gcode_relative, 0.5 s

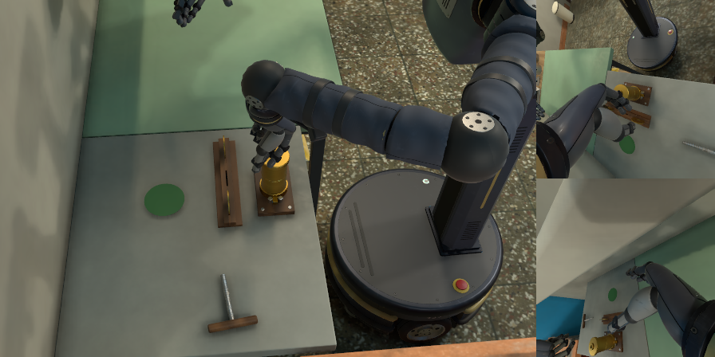R 601 -81 254, 7 96 -29, 91 -18 -38, 96, tips 15 -12 123, 21 106 124, 4 106 125, -13 107 122, -28 104 102. L 512 292 188, 37 17 -91, 60 71 37, 22, tips 15 -28 124, 24 -65 125, 6 -66 125, -10 -40 66, -22 -39 60. Camera 593 1014 1057, -8 -62 -78, -99 11 1

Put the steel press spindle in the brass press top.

T2 G91 G1 X24.1 Y-7.3 Z0.3 A-0.1 B-3.0 C8.4 S22.4
